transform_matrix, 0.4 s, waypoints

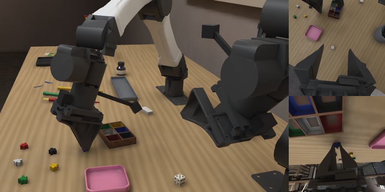R 403 10 14, 34 8 -94, -24 97 -1, 15. L 217 200 156, 24 -58 -78, -96 -24 -12, 75. Camera 482 686 378, -29 -90 -34, -95 30 2
right matrix: -0.910 -0.239 0.338 0.403 -0.227 0.971 0.076 0.010 -0.346 -0.007 -0.938 0.014; gripper: 0.015
left matrix: 0.118 -0.964 0.237 0.217 -0.780 -0.238 -0.579 0.200 0.615 -0.116 -0.780 0.156; gripper: 0.075

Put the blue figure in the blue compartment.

right matrix: -0.917 -0.232 0.324 0.396 -0.224 0.973 0.064 0.004 -0.330 -0.014 -0.944 0.032; gripper: 0.005
